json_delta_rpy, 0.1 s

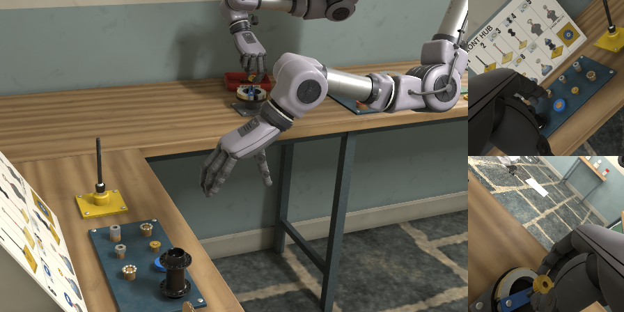R 353 -380 891, 0 1 -100, -39 92 1, 21, tips 15 27 124, 22 63 125, 5 64 125, -12 43 56, -28 40 51. L 593 425 960, 0 0 -100, -100 0 0, 96, tips 15 12 123, 26 -105 124, 5 -106 125, -16 -106 122, -40 -102 103. Base. Camera 860 1470 1524, -22 -88 -43, -97 22 5

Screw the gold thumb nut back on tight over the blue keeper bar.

{"right": {"position": {"x": -0.1, "y": 0.3, "z": -1.0}, "rotation": {"roll": 0.5, "pitch": -0.1, "yaw": 0.0}, "grip": 0.06}}
